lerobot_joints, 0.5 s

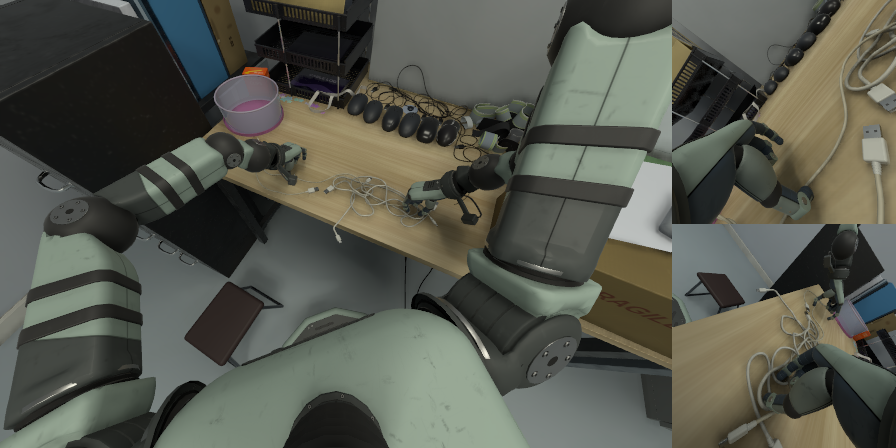R joints 141 18 -49 128 -55 -12 -86, 348 -330 764, -3 -2 -100, 66 75 -3, 12, tips 13 22 105, 13 56 105, 5 37 62, -8 33 56. L joints 91 13 82 76 37 11 -76, 601 -72 764, 12 -12 -98, -69 70 -17, 44, tips 12 -1 100, 13 -78 101, 5 -37 62, -8 -34 55. Torso joints 569. Camera 116 -23 1283, 45 -16 -88, -33 -94 0
{"right_j1.pos": 140.9, "right_j2.pos": 18.4, "right_j3.pos": -49.2, "right_j4.pos": 128.5, "right_j5.pos": -55.0, "right_j6.pos": -11.9, "right_j7.pos": -85.7, "right_grip.pos": 15, "right_thumb_x.pos": 12.7, "right_thumb_y.pos": 21.7, "right_thumb_z.pos": 104.8, "right_index_x.pos": 12.9, "right_index_y.pos": 56.2, "right_index_z.pos": 105.1, "right_middle_x.pos": 5.2, "right_middle_y.pos": 36.7, "right_middle_z.pos": 62.2, "right_ring_x.pos": -8.2, "right_ring_y.pos": 33.3, "right_ring_z.pos": 55.7, "left_j1.pos": 90.6, "left_j2.pos": 13.3, "left_j3.pos": 82.1, "left_j4.pos": 75.7, "left_j5.pos": 37.2, "left_j6.pos": 11.0, "left_j7.pos": -76.4, "left_grip.pos": 54, "left_thumb_x.pos": 12.4, "left_thumb_y.pos": -1.0, "left_thumb_z.pos": 99.9, "left_index_x.pos": 12.6, "left_index_y.pos": -77.7, "left_index_z.pos": 100.5, "left_middle_x.pos": 5.4, "left_middle_y.pos": -36.7, "left_middle_z.pos": 62.4, "left_ring_x.pos": -8.3, "left_ring_y.pos": -33.7, "left_ring_z.pos": 55.3, "t1.pos": 568.9}

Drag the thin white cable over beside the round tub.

{"right_j1.pos": 141.0, "right_j2.pos": 18.2, "right_j3.pos": -49.2, "right_j4.pos": 128.6, "right_j5.pos": -55.0, "right_j6.pos": -11.9, "right_j7.pos": -85.7, "right_grip.pos": 15, "right_thumb_x.pos": 12.5, "right_thumb_y.pos": 21.4, "right_thumb_z.pos": 104.8, "right_index_x.pos": 12.8, "right_index_y.pos": 56.1, "right_index_z.pos": 105.1, "right_middle_x.pos": 4.9, "right_middle_y.pos": 36.8, "right_middle_z.pos": 62.1, "right_ring_x.pos": -8.2, "right_ring_y.pos": 33.3, "right_ring_z.pos": 55.8, "left_j1.pos": 90.6, "left_j2.pos": 1.1, "left_j3.pos": 80.3, "left_j4.pos": 55.9, "left_j5.pos": 35.7, "left_j6.pos": 3.5, "left_j7.pos": -79.1, "left_grip.pos": 54, "left_thumb_x.pos": 12.5, "left_thumb_y.pos": -1.9, "left_thumb_z.pos": 99.1, "left_index_x.pos": 12.6, "left_index_y.pos": -77.7, "left_index_z.pos": 100.6, "left_middle_x.pos": 5.4, "left_middle_y.pos": -36.7, "left_middle_z.pos": 61.9, "left_ring_x.pos": -8.3, "left_ring_y.pos": -33.7, "left_ring_z.pos": 55.4, "t1.pos": 568.9}
